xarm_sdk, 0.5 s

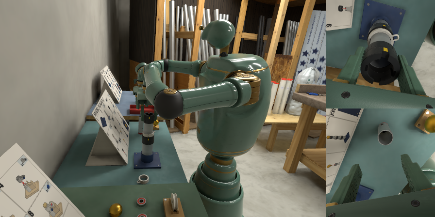R 461 -185 199, -1 0 -100, -70 -72 0, 62. L 422 86 232, 0 2 -100, -100 -9 0, 48. Base. Camera 433 919 575, -8 -94 -33, -100 6 7
right.set_servo_cartesian([461.3, -184.5, 199.1, 179.7, 0.3, -44.2])
right.set_gripper_position(477)
left.set_servo_cartesian([421.9, 86.1, 232.1, 180.0, 0.9, -84.6])
left.set_gripper_position(375)
base.move(0.0, 0.0, 0.0)

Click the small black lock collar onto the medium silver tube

right.set_servo_cartesian([461.2, -184.4, 199.2, 179.7, 0.2, -44.2])
left.set_servo_cartesian([421.9, 86.2, 220.9, 180.0, 0.9, -84.6])
left.set_gripper_position(297)
base.move(0.1, -0.1, 0.0)
